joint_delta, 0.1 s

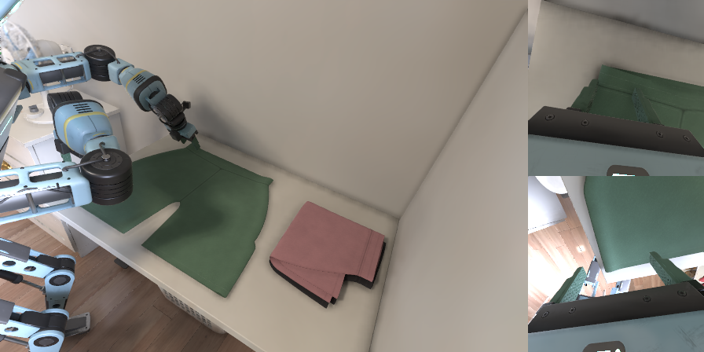R joints 112 -8 -85 108 92 -98 77, 270 103 921, -8 -5 -100, 64 -77 -1, 110. L joints 124 36 -107 92 -114 80 -80, 626 259 886, 36 30 -88, 64 -77 0, 60. Torso joints 391. Base. Camera 491 -728 1509, 35 71 -61, 93 -35 13

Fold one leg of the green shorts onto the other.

R496497492497496501500490 L498500499499498498501500
